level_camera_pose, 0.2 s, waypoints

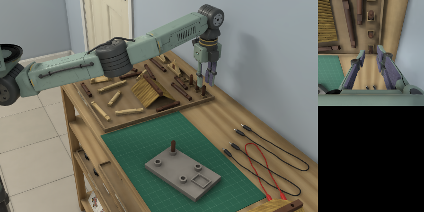R 177 706 1207, 0 100 0, 88 0 48, 30. Base. Camera 779, 1 56 83, 100 -1 0
R544676552500600500588500548030 B500500500

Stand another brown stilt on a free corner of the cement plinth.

R544682552500600500587500549030 B499500500
